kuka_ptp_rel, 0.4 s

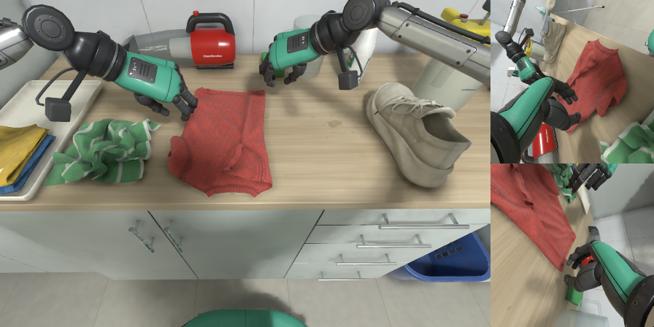R joints 85 41 -77 85 93 -49 -59, 625 -82 973, 49 0 -87, 3 100 2, 19, tips 15 30 125, 24 64 125, 6 64 125, -10 40 66, -22 39 60. L joints 77 62 -69 109 99 -57 -61, 507 147 975, 40 -2 -92, 8 100 1, 25, tips 15 -27 124, 24 -67 125, 6 -67 125, -10 -40 66, -21 -39 59. Torso joints 250. Base. Head 0 46. Camera 130 0 1295, 61 0 -80, 0 -100 0

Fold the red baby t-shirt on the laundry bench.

R: PTP_REL {A1 0.11, A2 8.89, A3 -0.18, A4 12.74, A5 -4.40, A6 -1.02, A7 6.85}
R: GRIP(17.8)
R: SET_thumb({thumb_x 0.1, thumb_y 1.1, thumb_z 0.0})
L: PTP_REL {A1 -2.42, A2 -0.83, A3 3.73, A4 -11.76, A5 8.14, A6 -0.44, A7 -12.26}
L: GRIP(26.7)
L: SET_thumb({thumb_x -0.2, thumb_y 1.1, thumb_z -0.1})
L: SET_index({index_x 0.0, index_y -1.1, index_z 0.0})
L: SET_middle({middle_x 0.0, middle_y -0.9, middle_z 0.0})
